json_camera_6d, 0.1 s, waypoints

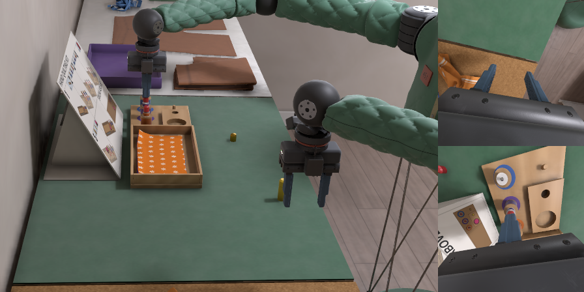R -215 -158 2159, -7 90 43, 99 1 13, 0. L 170 107 1456, -6 90 43, 99 1 12, 59. Camera 891, 6 -90 -43
{"right": {"position": [-0.215, -0.158, 2.159], "rotation": [-0.111, -0.432, 0.895, 0.992, 0.012, 0.129], "gripper": 0.000}, "left": {"position": [0.170, 0.107, 1.456], "rotation": [-0.107, -0.435, 0.894, 0.992, 0.009, 0.124], "gripper": 0.059}}

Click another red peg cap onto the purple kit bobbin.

{"right": {"position": [-0.216, -0.143, 2.166], "rotation": [-0.112, -0.431, 0.895, 0.992, 0.008, 0.128], "gripper": 0.000}, "left": {"position": [0.169, 0.107, 1.456], "rotation": [-0.106, -0.429, 0.897, 0.992, 0.012, 0.123], "gripper": 0.059}}
